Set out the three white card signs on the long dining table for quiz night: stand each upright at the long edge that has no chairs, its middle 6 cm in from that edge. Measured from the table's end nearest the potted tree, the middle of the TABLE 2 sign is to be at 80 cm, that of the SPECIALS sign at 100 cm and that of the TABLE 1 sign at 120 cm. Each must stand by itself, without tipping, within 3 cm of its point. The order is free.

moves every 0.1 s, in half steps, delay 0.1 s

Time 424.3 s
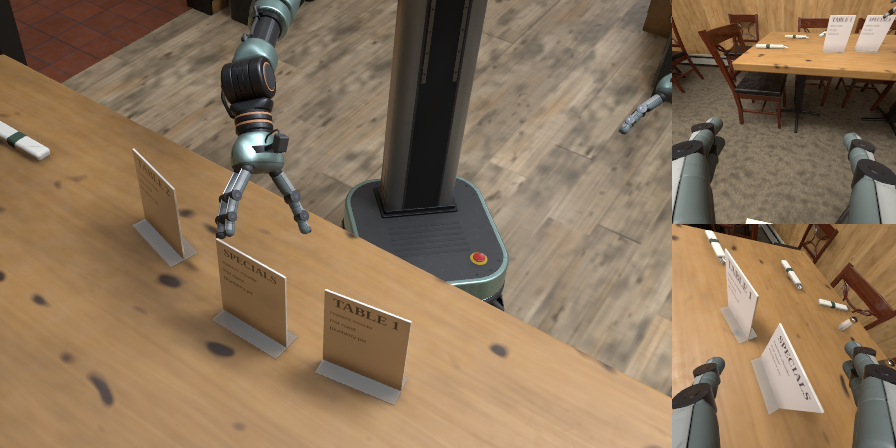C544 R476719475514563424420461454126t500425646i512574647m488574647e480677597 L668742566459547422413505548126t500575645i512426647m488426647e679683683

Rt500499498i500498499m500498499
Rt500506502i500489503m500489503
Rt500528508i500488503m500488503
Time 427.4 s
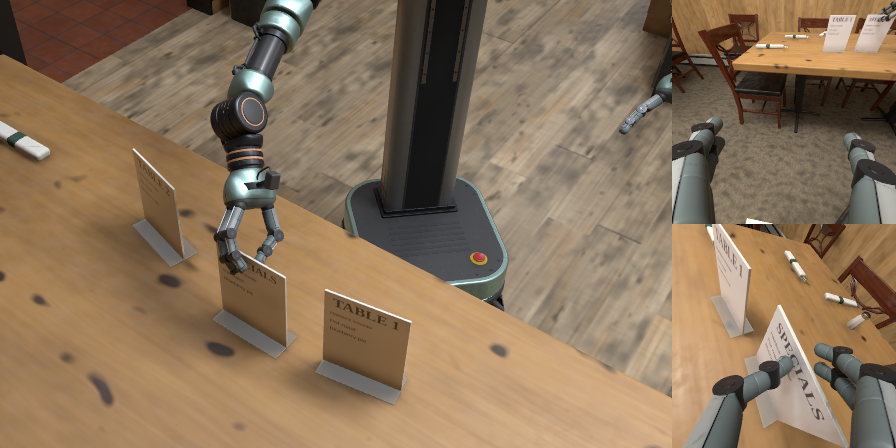C544 R473732469516564424422462451023t500501640i512541646m488541646e487669583 L668742566459547422413505548126t500575645i512426647m488426647e679683683

hold
hold
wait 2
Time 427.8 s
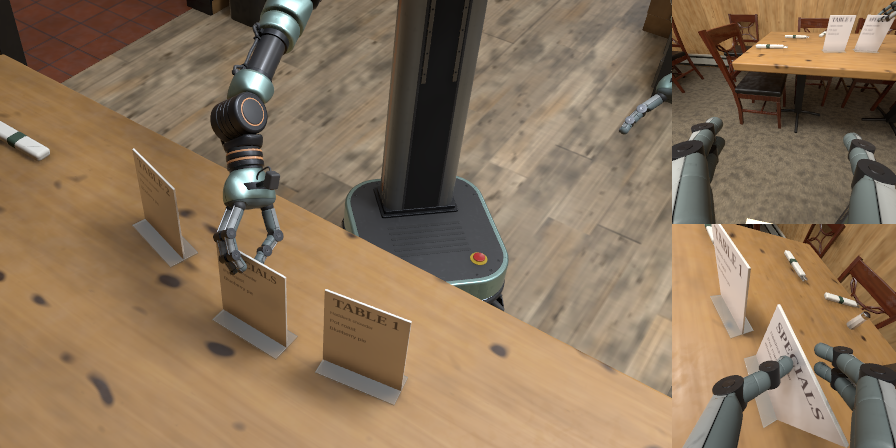C544 R473732469516564425422462451023t500501640i512541646m488541646e487669583 L668742566459547422413505548126t500575645i512426647m488426647e679683683

hold
R496508495
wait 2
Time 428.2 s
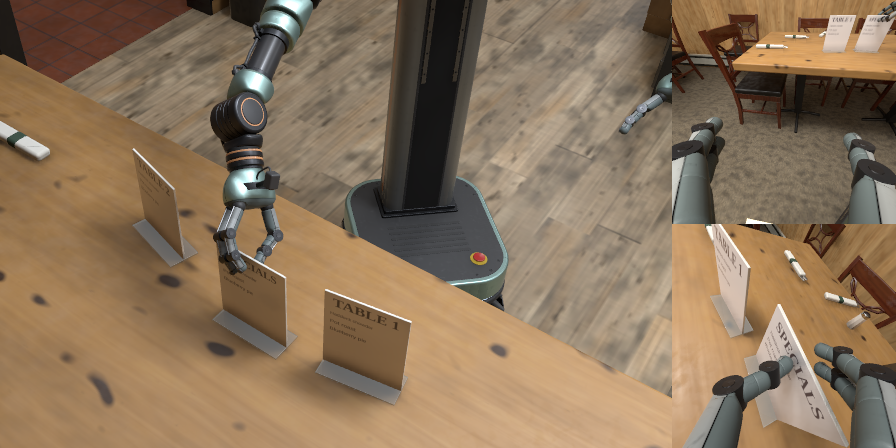C544 R473733469516564425422462451023t500501640i512541646m488541646e487669582 L668742566459547422413505548126t500575645i512426647m488426647e679683683

hold
Rt500505496i500485500m500485500
Ri500489502m500489502
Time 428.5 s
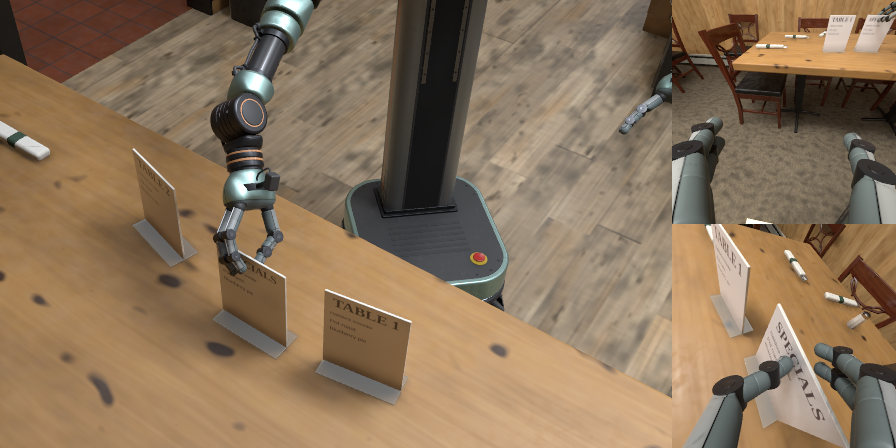C544 R473733468516564425422462451023t500501640i512541646m488541646e487668582 L668742565459547422413505548126t500575645i512426647m488426647e679683683

Ri500489502m500489502
Ri500489501m500489501
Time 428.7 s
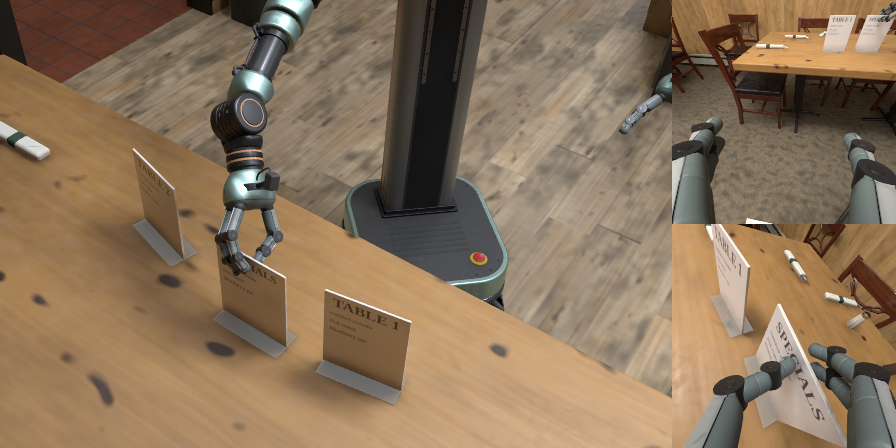C544 R473733468516564425422462451011t500504637i512532647m488532647e488668582 L668742566459547422413505548126t500575645i512426647m488426647e679683683

Ri500487500m500487500
Ri500486499m500486499
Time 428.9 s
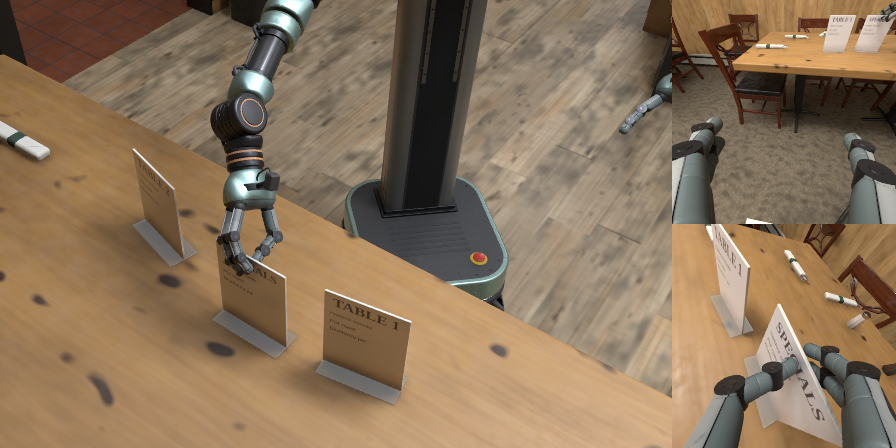C544 R473733468516564425422462451005t500505636i512528648m488528648e488668582 L668742565459547422413505548126t500575645i512426647m488426647e679683683

Ri500486498m500486498
Rt500501500i500485497m500486497
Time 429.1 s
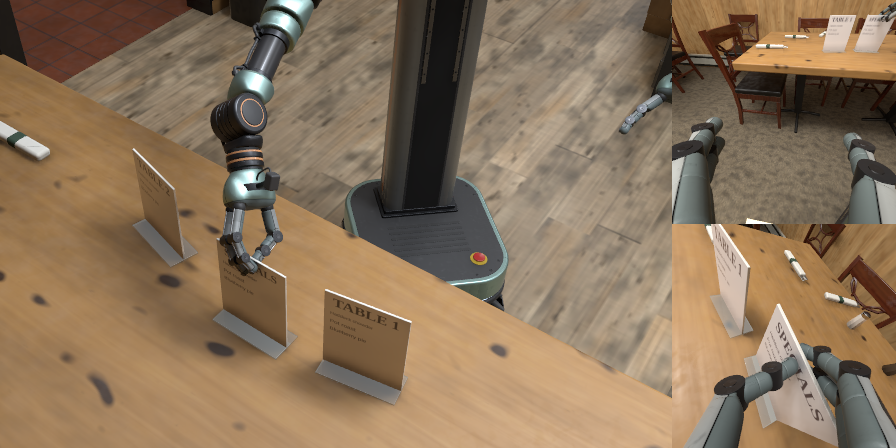C544 R473733468516564425422462451000t500506636i512520648m488520648e488668582 L668742566459547422413505548126t500575645i512426647m488426647e679683683

Rt500503499i500485496m500485496
Rt500505498i500485496m500485496
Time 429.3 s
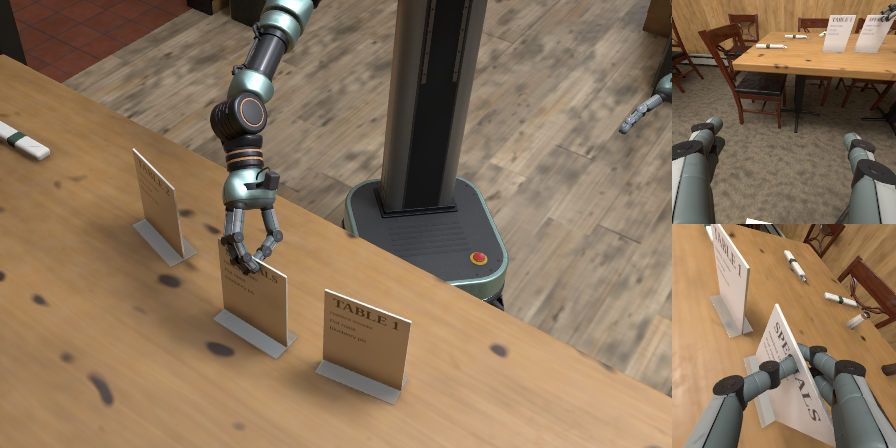C544 R473732468516564424422462451000t500504637i512517648m488518648e487668582 L668742566459547422413505548126t500575645i512426647m488426647e679683683

R497508497t500508496
Rt500510495
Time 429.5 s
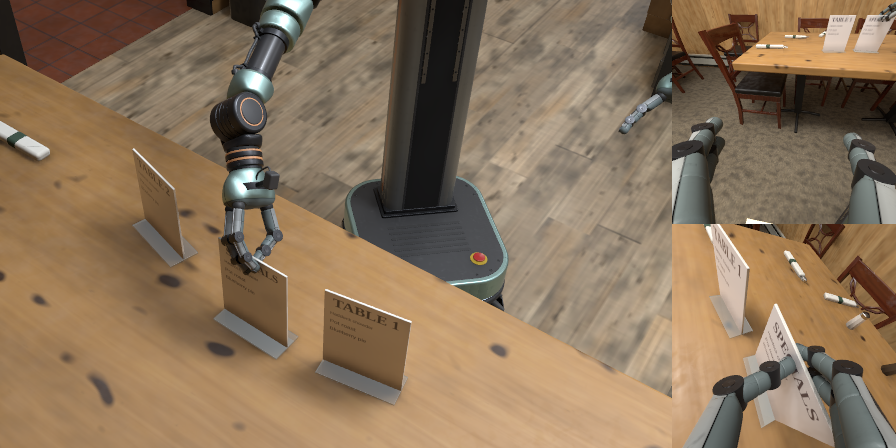C544 R473732468516564424422461451000t500503638i512516649m488516649e487668582 L668742566459547422413505548126t500575645i512426647m488426647e679683683

R498506499t500512493
R501492504
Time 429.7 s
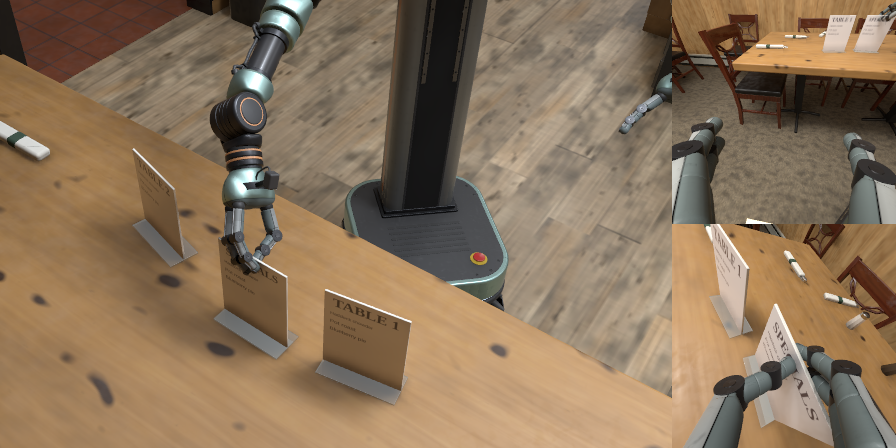C544 R473732468516564424422462451000t500504638i512516649m488516649e487668582 L668742566459547422413505548126t500575645i512426647m488426647e679683683

R504478513
R511470530
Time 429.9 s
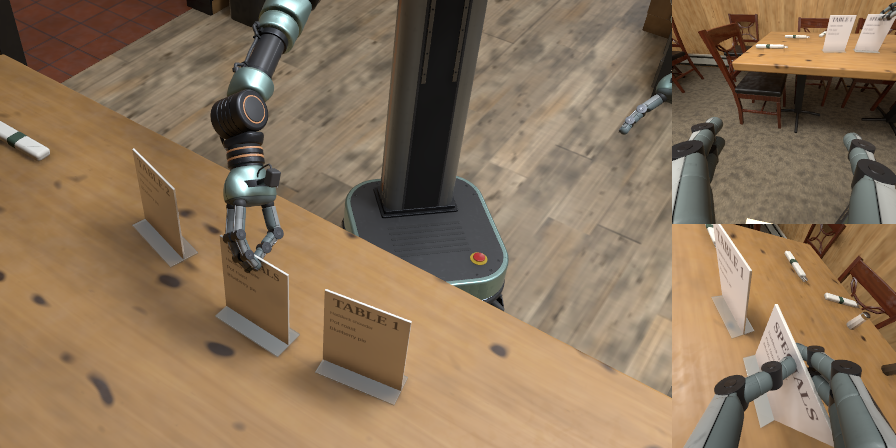C544 R474731469516564425422462451000t500504638i512516649m488516649e487670584 L668742565459547422413505548126t500575645i512426647m488426647e679683683

R518474549
R526482563
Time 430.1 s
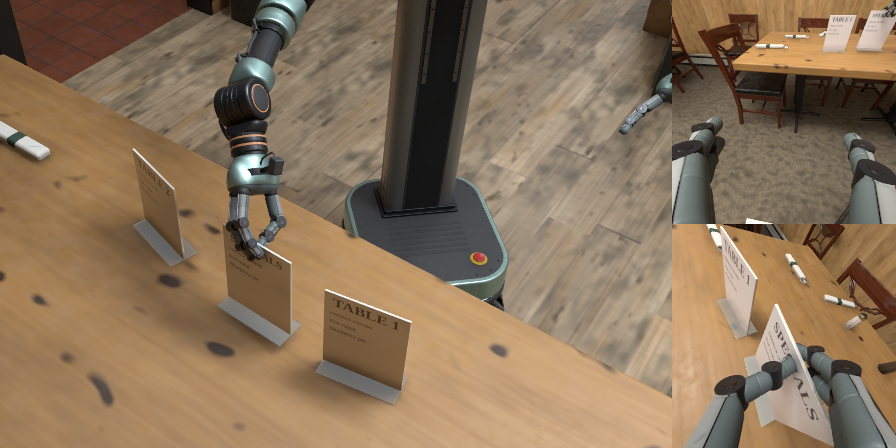C544 R475727474516564425422462451000t500504638i512516649m488516649e484675591 L668742565459547422413505548126t500575645i512426647m488426647e679683683

R534490576
R540498589
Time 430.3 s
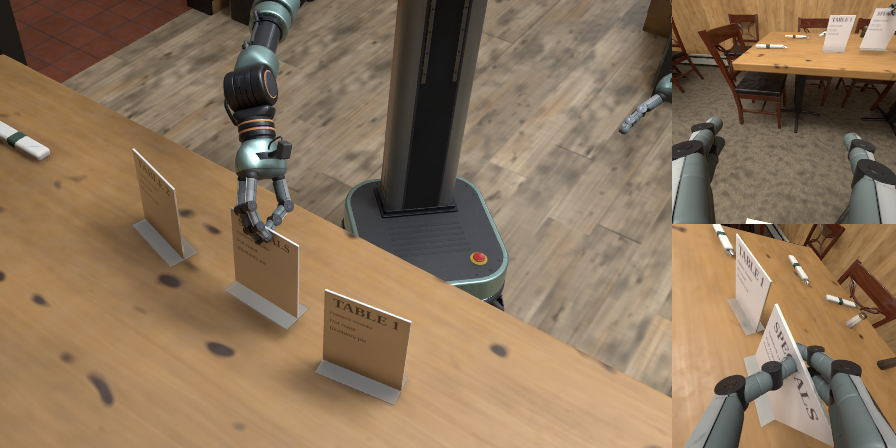C544 R478725481515564425422462451000t500504638i512516649m488516649e480679600 L668742566459547422413505548126t500575645i512426647m488426647e679683683

R543500594
R544500596
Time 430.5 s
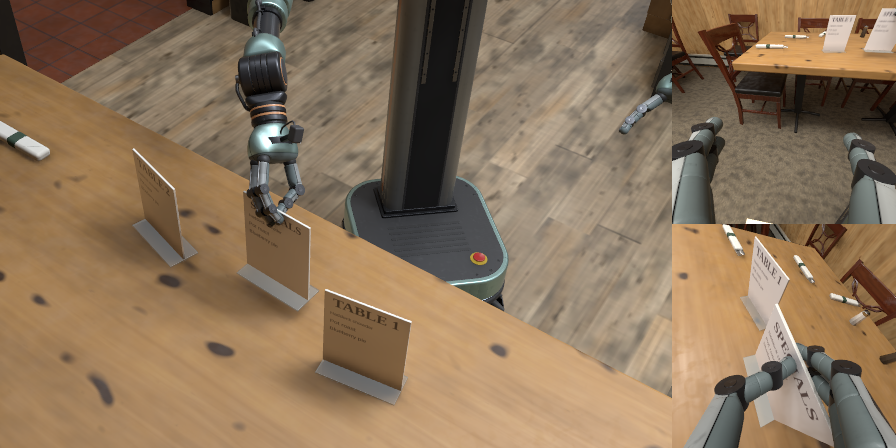C544 R483725491515564425422461451000t500504638i512516649m488516649e475682611 L668742565459547422413505548126t500575645i512426647m488426647e679683683

R543500594
R543502592499500498500
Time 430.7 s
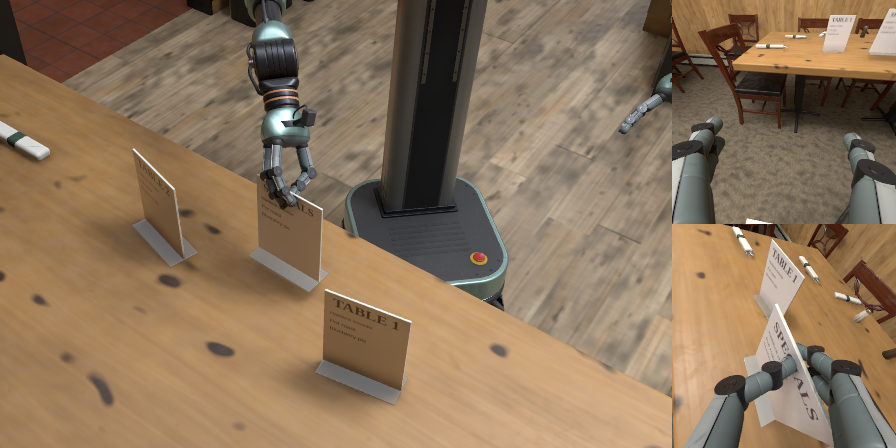C544 R488725502515564425422461451000t500504638i512516649m488516649e470683622 L668742566459547422413505548126t500575645i512426647m488426647e679683683

R539508587
R532516576
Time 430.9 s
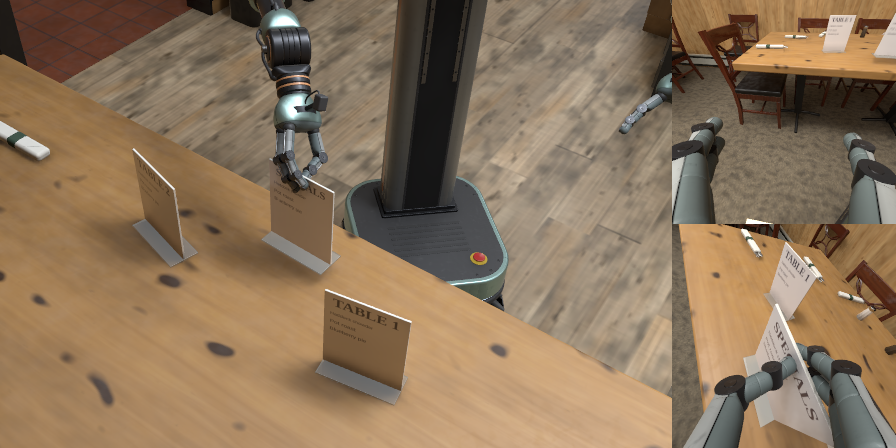C544 R492725512515564424421461452000t500504638i512516649m488516649e466681631 L668742566459547422413505548126t500575645i512426647m488426647e679683683

R524524554
R513528530
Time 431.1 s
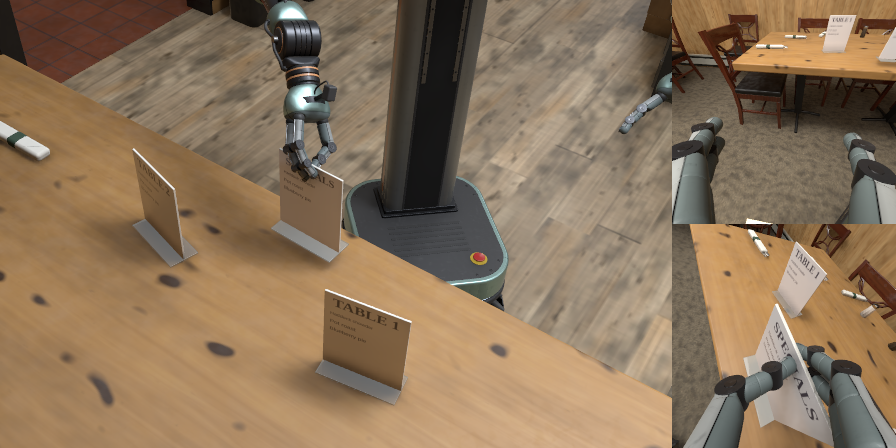C544 R496727520515564424421461452000t500504638i512516649m488516649e464680638 L668741566459547421413505548126t500575645i512426647m488426647e679683683

R505518509
hold
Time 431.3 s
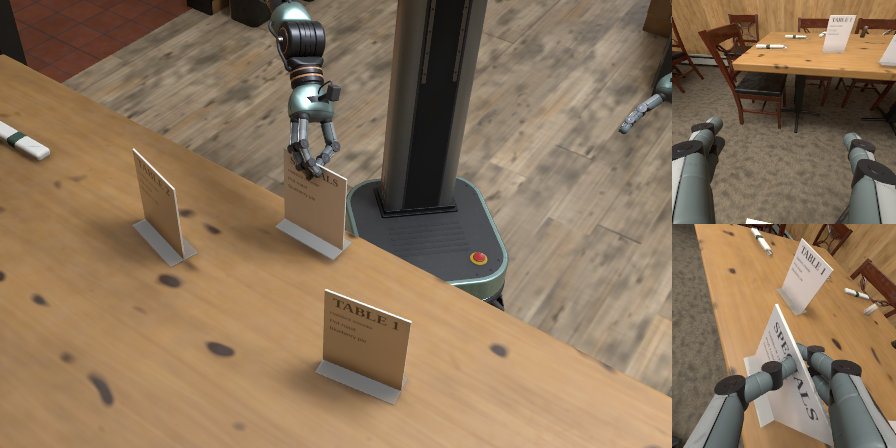C544 R497729523515563424421462452000t500504638i512516649m488516649e465680641 L668741566459547421413505548126t500575645i512426647m488426647e679683683

R498504499
hold
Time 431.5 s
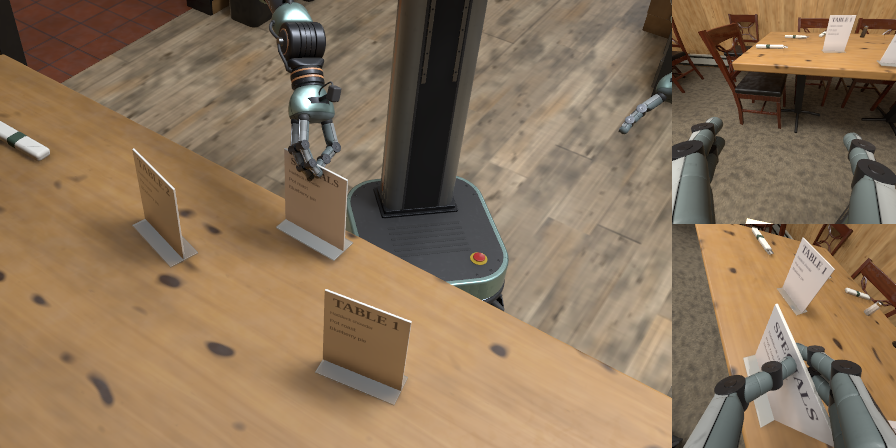C544 R497729522516563424421462452000t500504638i512516649m488516649e465681642 L668741566459547422413505548126t500575645i512426647m488426647e679683683

R498506499
R497512497
R497516497502498501500
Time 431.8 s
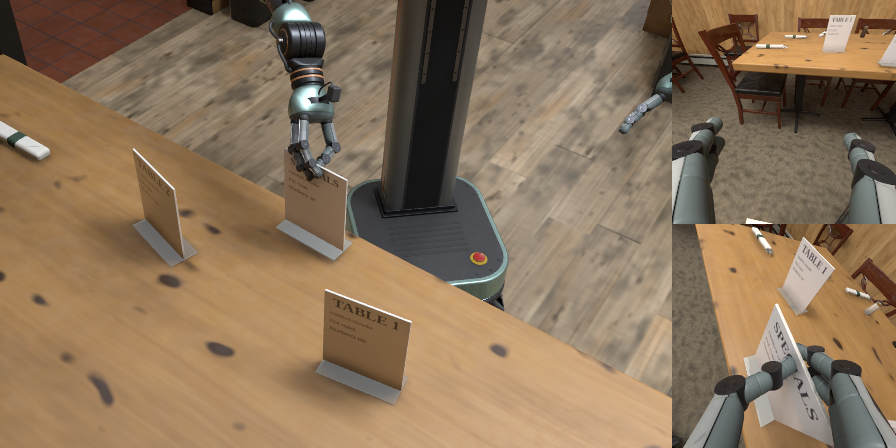C544 R497730523516564424421462452000t500504638i512516649m488516649e465681642 L668741566459547422413505548126t500575645i512426647m488426647e679683683

R497516497
R498514499
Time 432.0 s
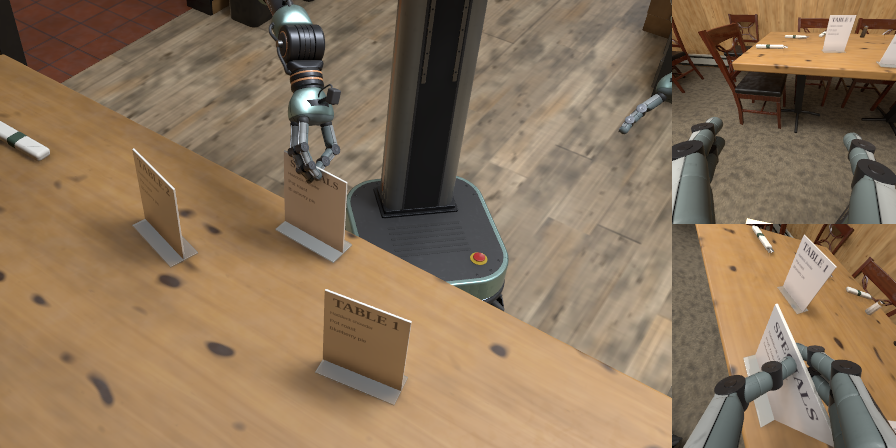C544 R497731522516564425422462451000t500504638i512516649m488516649e466681641 L668742566459547422413505548126t500575645i512426647m488426647e679683683

hold
hold
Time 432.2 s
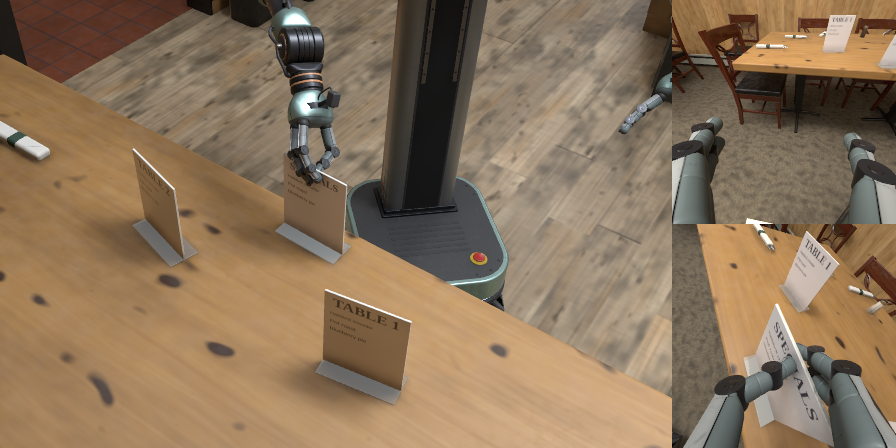C544 R497732522516564425422462451000t500504638i512516649m488516649e467682641 L668742566459547422413505548126t500575645i512426647m488426647e679683683

hold
Rt500499501i500495498m500495498
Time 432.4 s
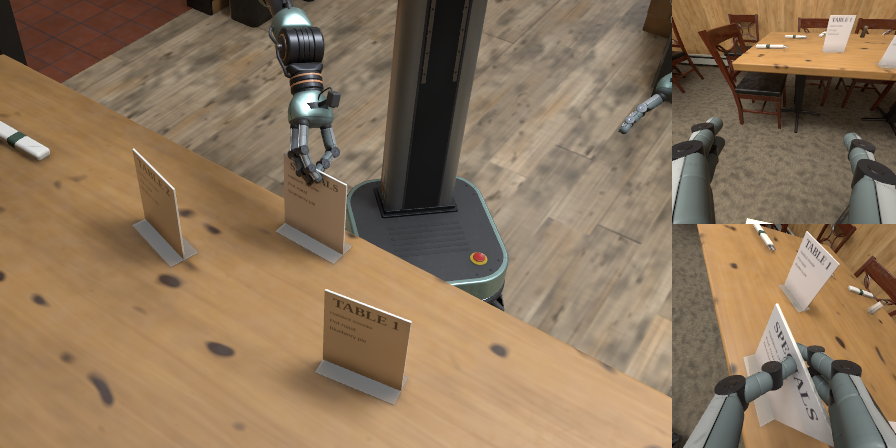C544 R497732523516564425422462451000t500504638i512516649m488516649e467682641 L668741566459547422413505548126t500575645i512426647m488426647e679683683

Rt500491505i500515501m500515501
Rt500488507
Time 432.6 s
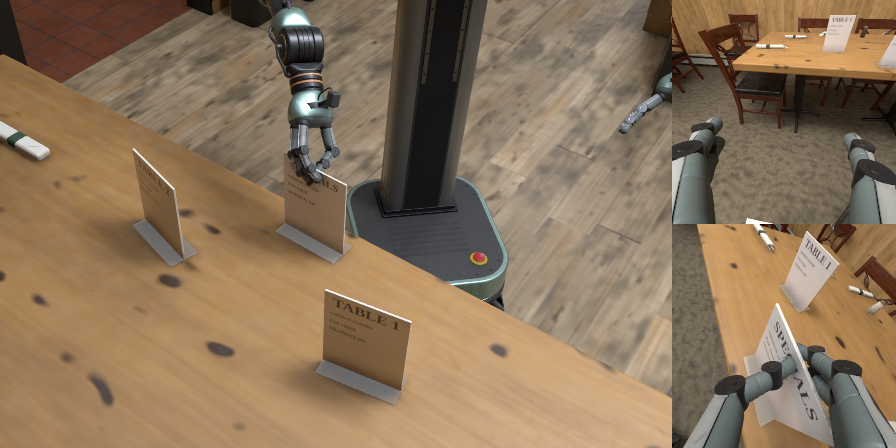C544 R497732523516564425422462451000t500504639i512517650m488517649e467682641 L668741566459547422413505548126t500575645i512426647m488426647e679683683

Rt500487507i500515501m500515501
Rt500498501i500513499m500513499
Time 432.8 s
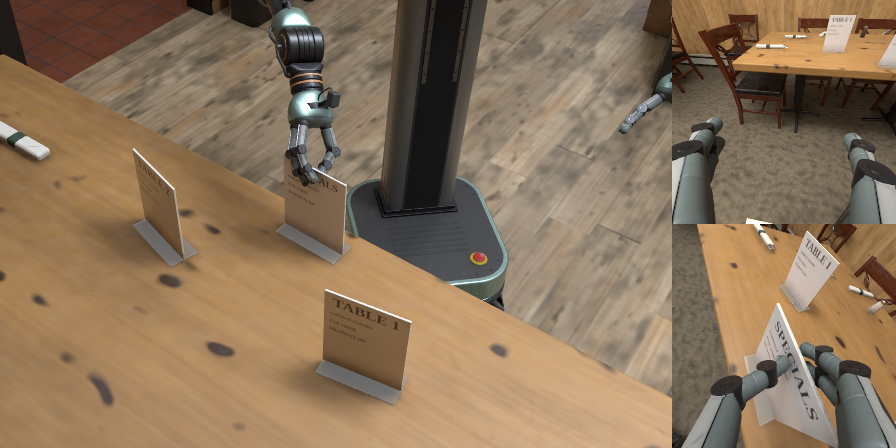C544 R497732523516564425422462451011t500498642i512525650m488525650e467682642 L668742566459547422413505548126t500575645i512426647m488426647e679683683

Rt500505497i500510498m500511498
Rt500508495i500509497m500509497
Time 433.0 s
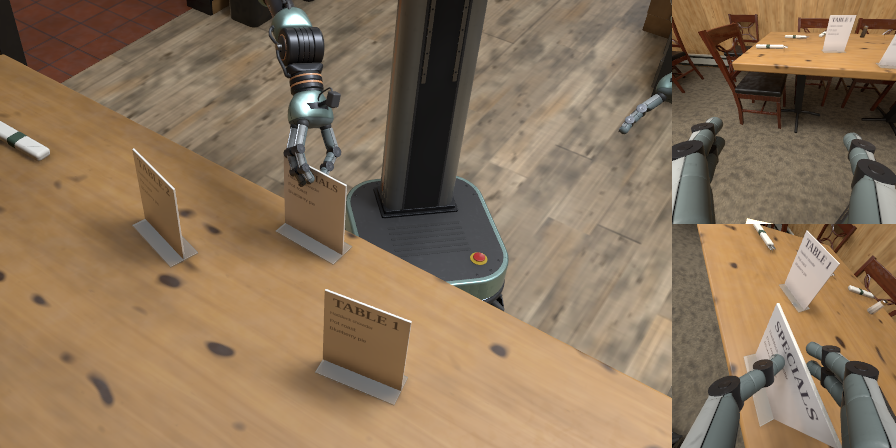C544 R497732523516564425422462451024t500493644i512534650m488534650e467682641 L668741566459547421413505548126t500575645i512426647m488426647e679683683

Rt500506496i500505497
hold
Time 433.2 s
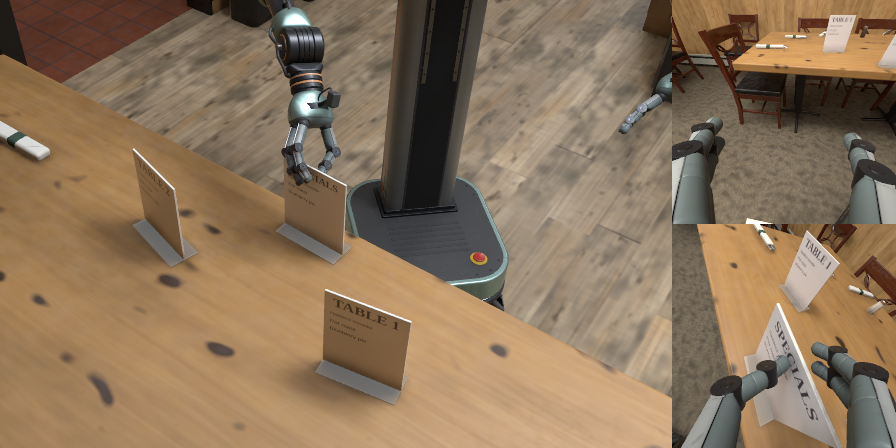C544 R497732523516564425422462451024t500498641i512539648m488539648e467682641 L668741566459547422413505548126t500575645i512426647m488426647e679683683

Rt500502499m500501499
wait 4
R499502498
hold
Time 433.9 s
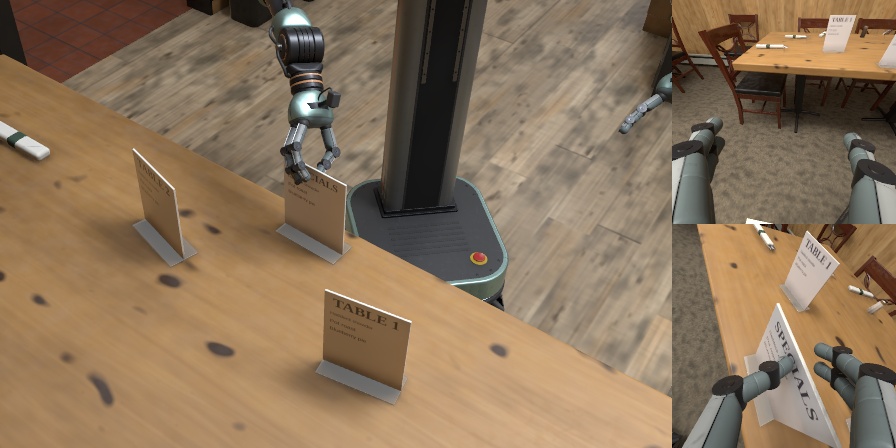C544 R497732523516564425422462451023t500501640i512541647m488541647e467682641 L668741566459547422413505548126t500575645i512426647m488426647e679683683

hold
hold
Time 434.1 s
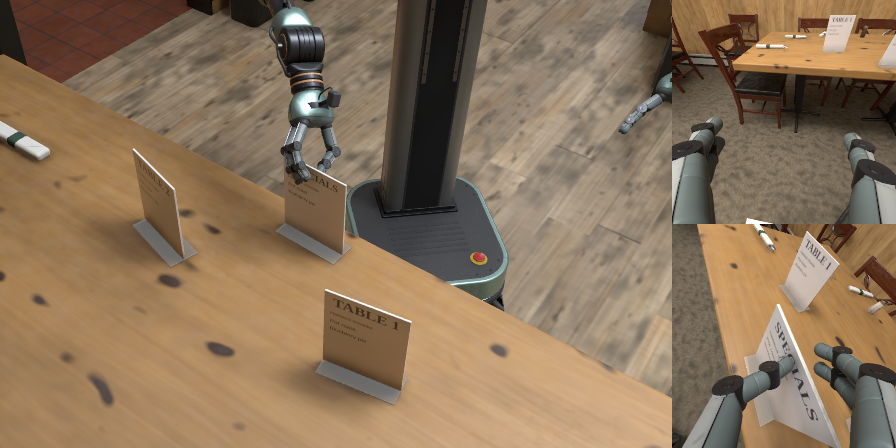C544 R497732523516564425422462451023t500501640i512541647m488541647e467682641 L668741566459547422413505548126t500575645i512426647m488426647e679683683

R496484514
R490462530501500502500
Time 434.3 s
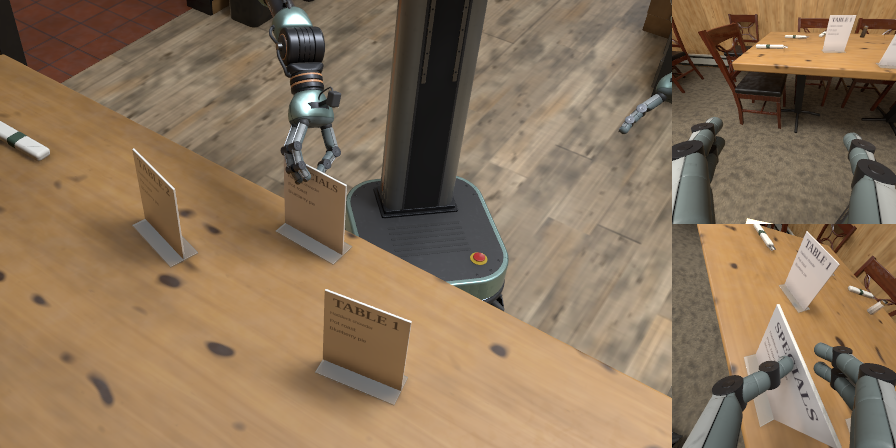C544 R497732523516564425422462451023t500501640i512541647m488541647e467682641 L668741566459547422413505548126t500575645i512426647m488426647e679683683

R472450535509502510500
R453448526520504519500
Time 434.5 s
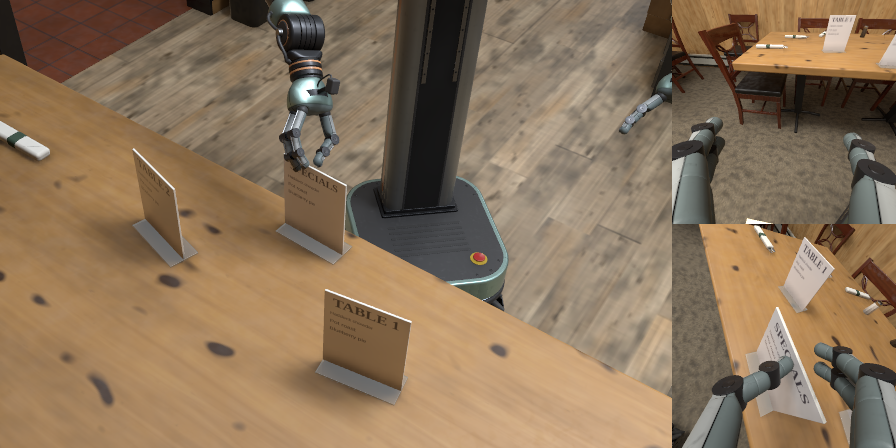C544 R496726527515565426422461450023t500501640i512541647m488541647e461676643 L668742566459547422413505548126t500575645i512426647m488426647e679683683

R432464503529506529500
R417486480533510536500 L497502497
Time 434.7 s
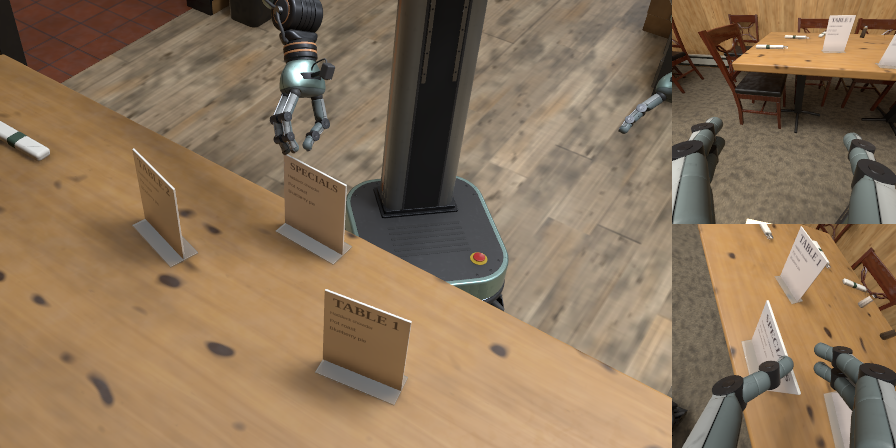C544 R490720529507572431425458448023t500501640i512541647m488541647e451665640 L668741566459546421413505548126t500575645i512426647m488426647e679683683

R415496470536510540500
R419500471539508541500
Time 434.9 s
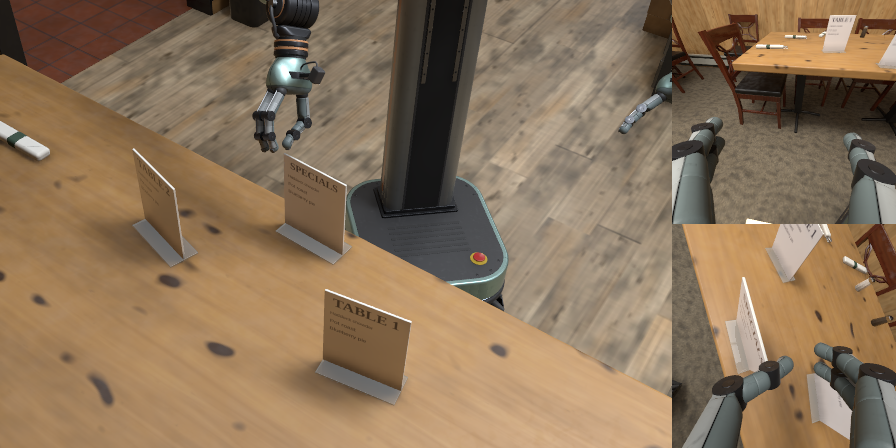C544 R483719528497579438428456446023t500501640i512541647m488541647e450663635 L668741566459547421413505548126t500575645i512426647m488426647e679683683

R426504480539508541500
R427506485539508541500
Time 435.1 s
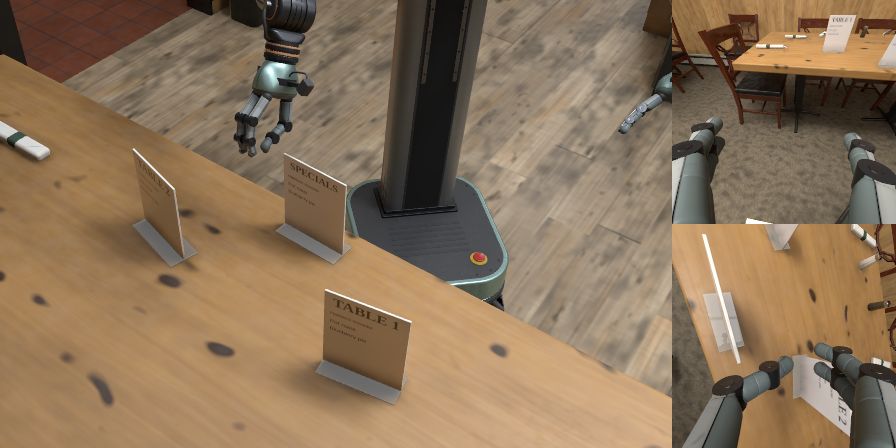C544 R471719524479586454435453441023t500501640i512541647m488541647e456670628 L668741566459547422413505548126t500575645i512426647m488426647e679682683

R426506490536508540500
R423508493537510542500
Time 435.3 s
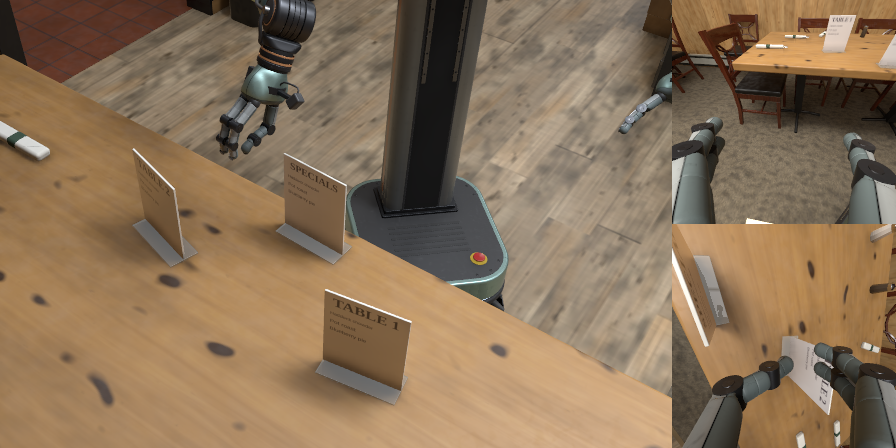C544 R463719524466588467440452436023t500501640i512541647m488541647e464677621 L668741566459547422413505548126t500575645i512426647m488426647e679682683

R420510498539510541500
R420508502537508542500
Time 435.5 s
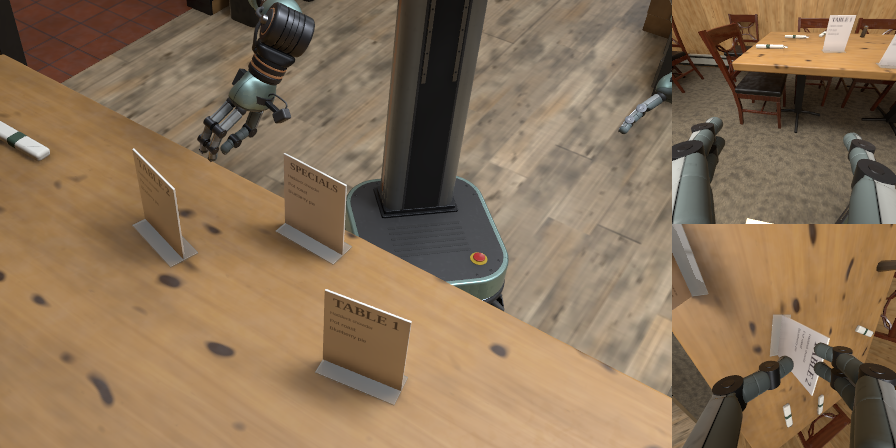C544 R456719524455586477444452433023t500501640i512541647m488541647e470680614 L668741566459547422413505548126t500575645i512426647m488426647e679682683

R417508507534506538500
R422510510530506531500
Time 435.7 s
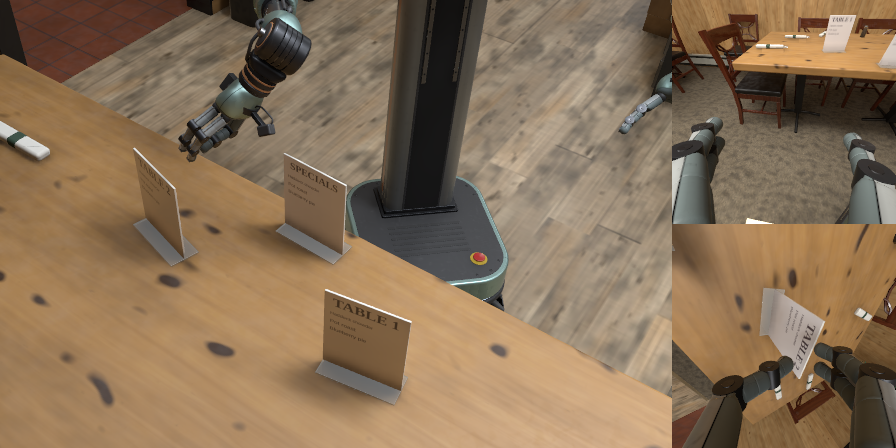C544 R445720524439579493449455427023t500501640i512541647m488541647e476681608 L668742566459547422413505548126t500575645i512426647m488426647e679682683

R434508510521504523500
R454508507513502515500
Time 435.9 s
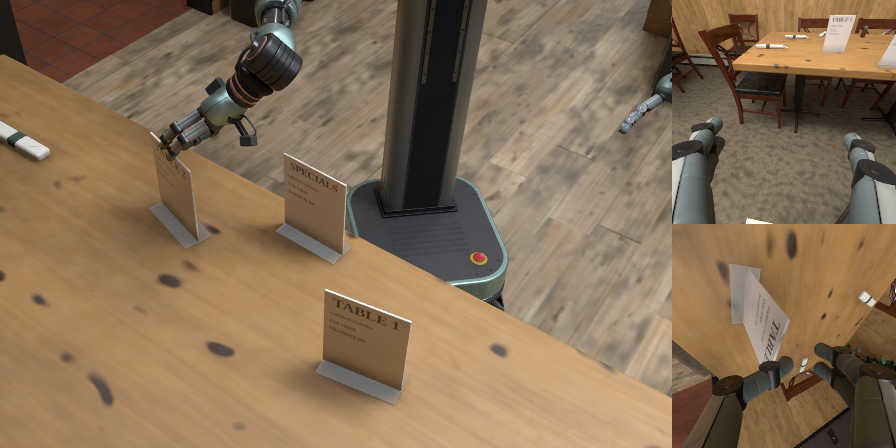C544 R437720526431573503452457423023t500501640i512541647m488541647e478681604 L668741566459547422413505548126t500575645i512426647m488426647e679682683

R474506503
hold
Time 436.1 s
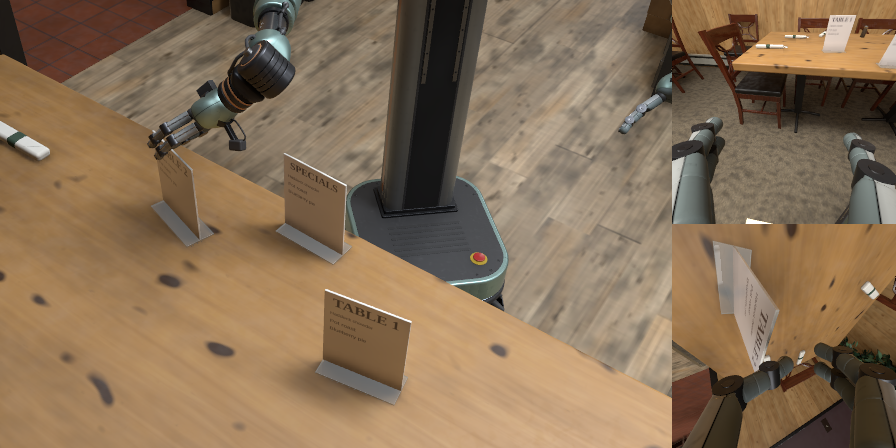C544 R432720527428569506453458422023t500501640i512541647m488541647e479680603 L668741566459547422413505548126t500575645i512426647m488426647e679683683

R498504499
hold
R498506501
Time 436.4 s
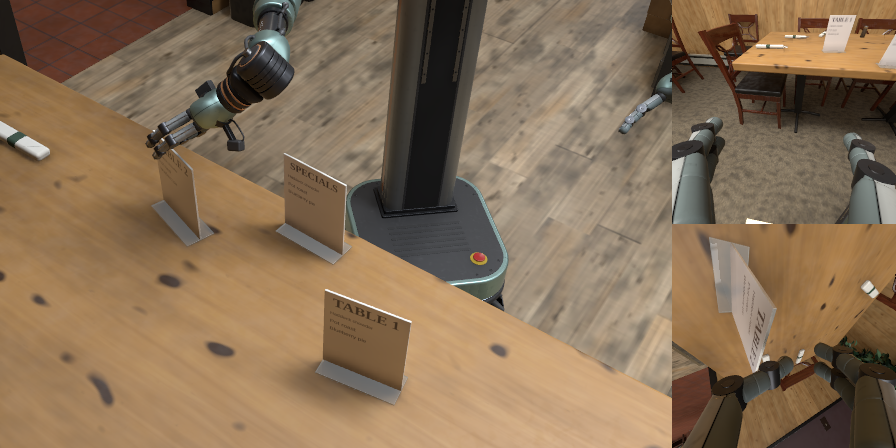C544 R432720527428569506454458422023t500501640i512541647m488541647e479680602 L668741566459547422413505548126t500575645i512426647m488426647e679683683

R507506517
R516508533500502500500
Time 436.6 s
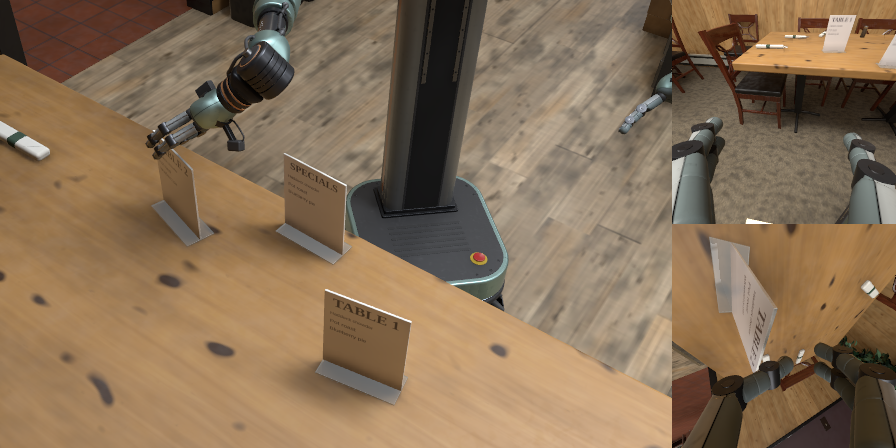C544 R433720528428569506454458422023t500501640i512541647m488541647e479680603 L668741566459547422413505548126t500575645i512426647m488426647e679683683

R519520546500506500500
R514536548500506500500
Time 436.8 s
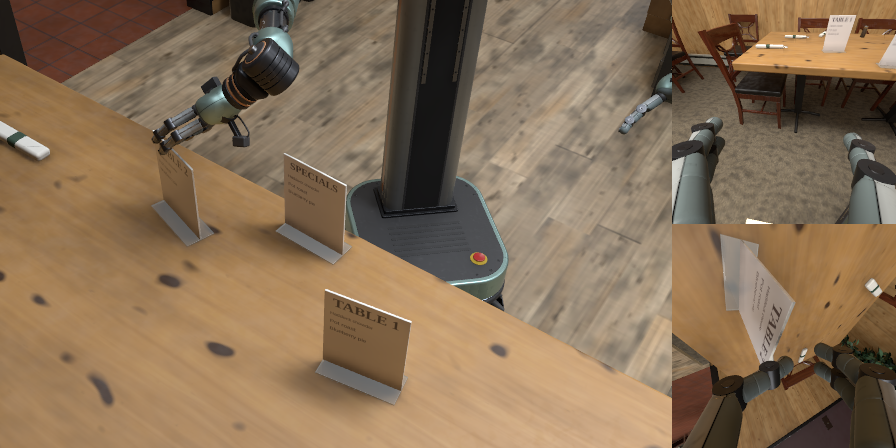C544 R435721532428569506453458423023t500501640i512541647m488541647e477681606 L668741566459547422413505548126t500575645i512426647m488426647e679683683

R499548525500504500500
R484550496500504500500
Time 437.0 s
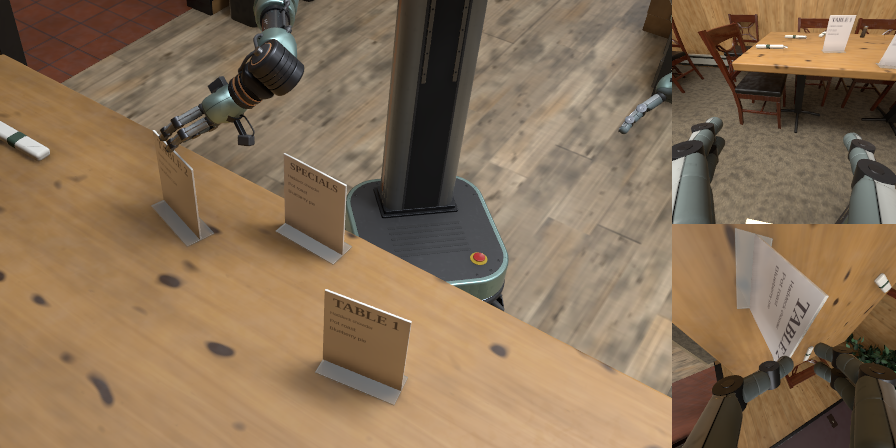C544 R436725537428569508451458423023t500501640i512541647m488541647e477683611 L668741566459547422413505548126t500575645i512426647m488426647e679683683

R483544484
R488532487
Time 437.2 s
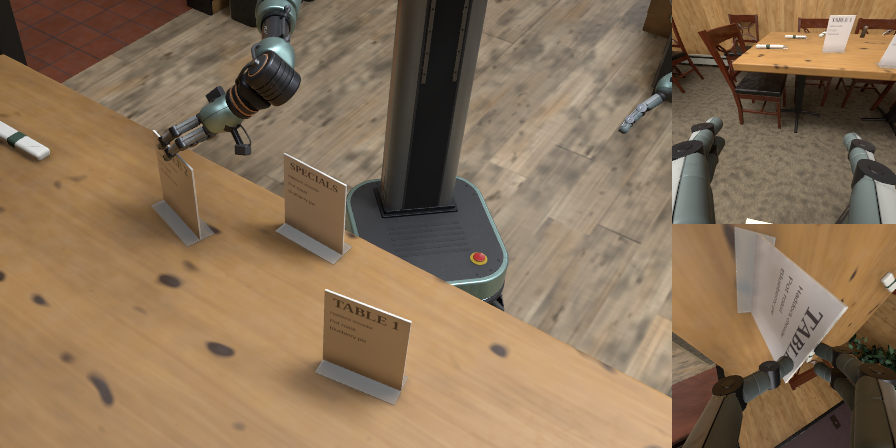C544 R434730536428569509450458424023t500501640i512541647m488541647e478684610 L668741566459547422413505548126t500575645i512426647m488426647e679682683

R492518494
hold
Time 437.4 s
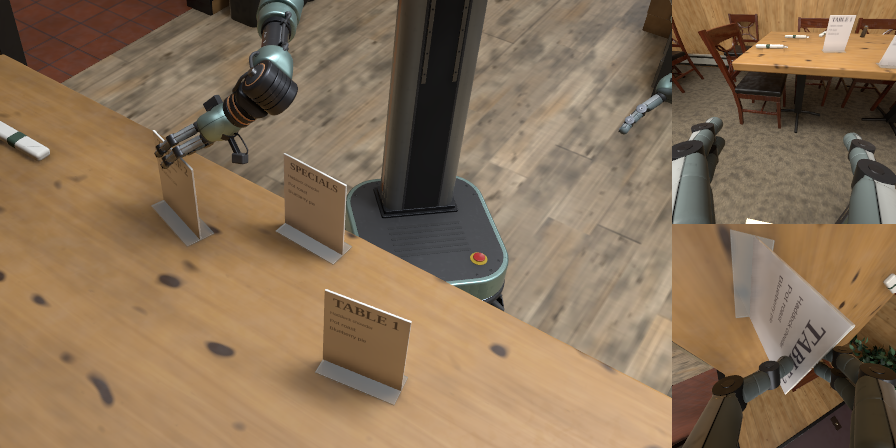C544 R433732535428569509450458424023t500501640i512541647m488541647e480684608 L668742565459547422413505548126t500575645i512426647m488426647e679682683

hold
hold
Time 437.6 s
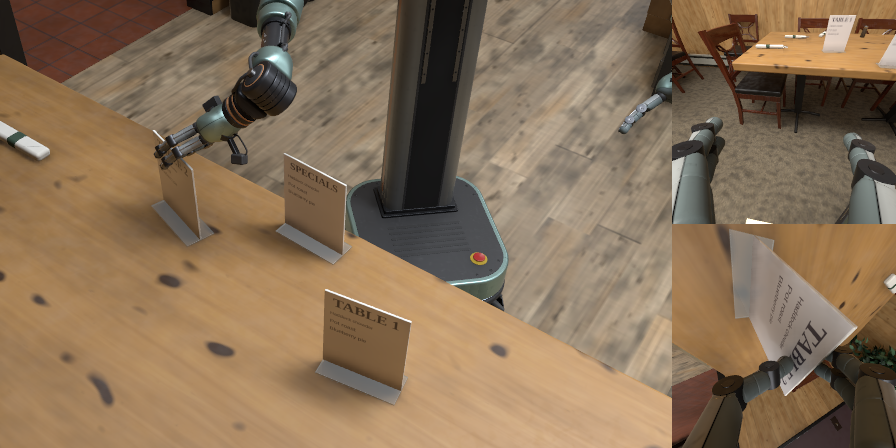C544 R433733535428569509450458424023t500501640i512541647m488541647e480684608 L668741566459547422413505548126t500575645i512426647m488426647e679682683

Rt500505497i500490500m500490500
Ri500488502m500488502
Rt500504497i500489502m500489502
